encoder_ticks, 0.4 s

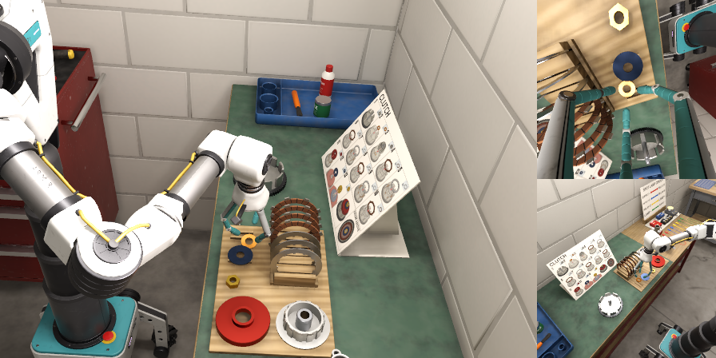R joints 59 38 -77 110 68 -78 -62, 523 -54 69, 2 24 -97, -65 74 17, 48, tips 0 -30 199, 26 15 200, -26 15 200. Torso joints 498. Base. Camera 531 -932 977, 2 77 -64, 100 2 7
2715,2485,1171,3305,2827,1155,1341,48,0,-30,199,26,15,200,-26,15,200,498,0,0,2048

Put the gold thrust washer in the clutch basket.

2701,2478,1162,3292,2810,1169,1338,48,0,-31,200,26,15,200,-26,15,200,498,0,0,2048
